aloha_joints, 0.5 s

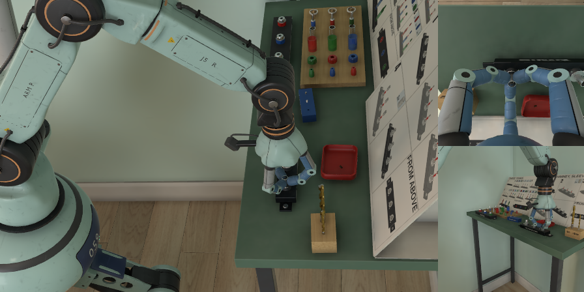R joints -1 22 100 0 48 -56, 476 14 28, 0 0 -100, 53 85 1, 6, tips 0 -10 131, 10 6 132, -10 5 132. Torso joints 191. Camera 552 -797 958, -16 70 -70, 99 8 -15
[-0.026, 0.376, 1.745, -0.001, 0.831, -0.984, 0.04, 0.000, -0.010, 0.131, 0.010, 0.006, 0.132, -0.010, 0.005, 0.132, 0.191]

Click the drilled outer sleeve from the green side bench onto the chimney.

[-0.026, 0.404, 1.748, -0.001, 0.801, -0.984, 0.02, 0.000, 0.005, 0.119, -0.011, -0.006, 0.112, 0.011, -0.006, 0.111, 0.191]
